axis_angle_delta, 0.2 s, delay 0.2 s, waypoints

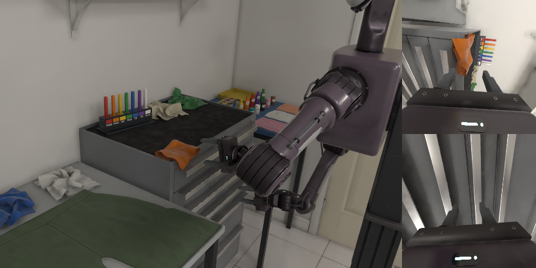R 450 -152 676, 98 0 -21, -21 0 -98, 49. L 452 191 1012, 96 -14 -24, 24 -4 97, 66. Base. Camera -105 1159 1545, 48 -79 -39, -84 -54 7

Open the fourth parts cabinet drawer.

right position: 0.0 -0.1 -2.7; rotation: 0.38 0.84 -0.39 0.1
left position: -0.1 0.0 -2.6; rotation: 0.09 -0.10 -0.99 0.4
base: 0.1 0.0 0.0
